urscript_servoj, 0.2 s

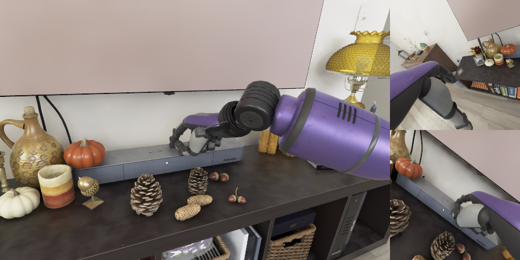R joints 8 23 5 104 -10 -63 46, 750 -667 59, 22 -13 -97, 74 -62 25, 0, tips 58 137 165, 50 194 212, 9 71 112, -17 66 103, -38 66 95. L joints 88 17 -76 106 45 -98 80, 762 -4 405, 0 0 -100, -100 0 0, 168, tips 26 19 216, 37 -182 218, 7 -183 219, -22 -184 213, -49 -181 180. Torso joints 298. Camera 504 -58 424, 34 -87 -35, -92 -38 5
servoj([0.1359, 0.4012, 0.0788, 1.8119, -0.1709, -1.1023, 0.8095]) # right
rq_move(255) # right
set_thumb([0.058, 0.137, 0.165]) # right
set_index([0.050, 0.194, 0.212]) # right
set_middle([0.009, 0.071, 0.112]) # right
set_ring([-0.017, 0.066, 0.103]) # right
set_little([-0.038, 0.066, 0.095]) # right
servoj([1.5297, 0.3043, -1.3325, 1.8560, 0.7869, -1.7152, 1.3932]) # left
rq_move(0) # left
set_thumb([0.026, 0.019, 0.216]) # left
set_index([0.037, -0.182, 0.218]) # left
set_middle([0.007, -0.183, 0.219]) # left
set_ring([-0.022, -0.184, 0.213]) # left
set_little([-0.049, -0.181, 0.180]) # left
set_torso([0.298])

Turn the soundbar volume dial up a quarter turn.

servoj([0.2445, 0.3153, 0.0458, 1.7406, -0.3014, -1.2820, 0.8774]) # right
set_thumb([0.057, 0.136, 0.166]) # right
set_index([0.049, 0.186, 0.214]) # right
set_little([-0.038, 0.066, 0.096]) # right
servoj([1.5303, 0.3029, -1.3320, 1.8527, 0.7879, -1.7141, 1.3912]) # left
